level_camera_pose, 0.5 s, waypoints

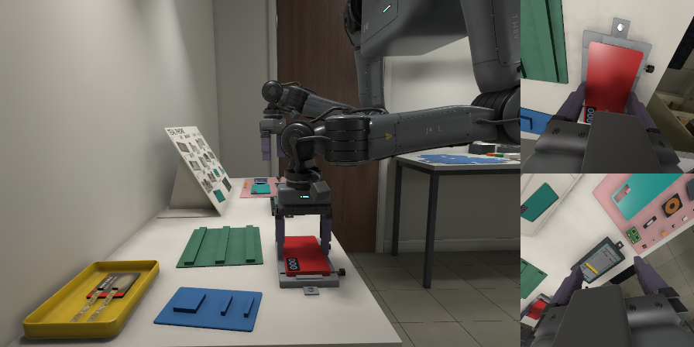R 45 111 1024, 0 100 0, 50 0 87, 94. L 76 242 554, -1 100 0, 100 1 -1, 75. Base. Camera 273, 0 17 99, 100 3 0
R511528506500600500550500587094 L519560389499600500600501499075 B500500500

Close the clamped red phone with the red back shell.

R511528506500600500550499587094 L519560389500600500600500499085
